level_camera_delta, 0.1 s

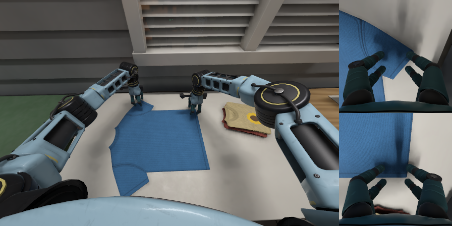R 146 533 443, 0 100 -1, -4 1 100, 42, tips 19 -29 131, 19 29 131, -19 29 131, -19 -29 131. L -200 531 510, 0 100 0, -4 0 100, 44, tips 19 30 131, 19 -31 131, -19 -31 131, -19 31 131. Base. Head 8 52. Camera 578, 0 79 61, 100 0 0

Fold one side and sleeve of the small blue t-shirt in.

R500514501500500500499t500500500i500500500m500500500r500500500 L500514500t500500500i500500500m500500500r500500500 B500500500
